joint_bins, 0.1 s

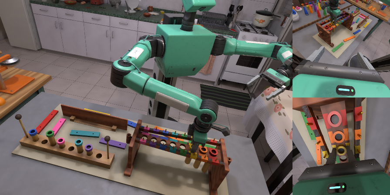R joints 95 35 -98 85 -86 85 -11, 666 -197 183, 0 0 -100, 87 -49 0, 33. L joints 99 65 -88 110 135 -58 -49, 544 187 358, 6 -81 -59, -100 -7 0, 110. Torso joints 619. Base. Camera 1070 -603 811, -75 29 -60, 29 95 10

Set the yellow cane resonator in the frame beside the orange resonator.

128 128 128 129 127 127 128 112 128 128 128 128 128 128 128 255 128 128 128 128
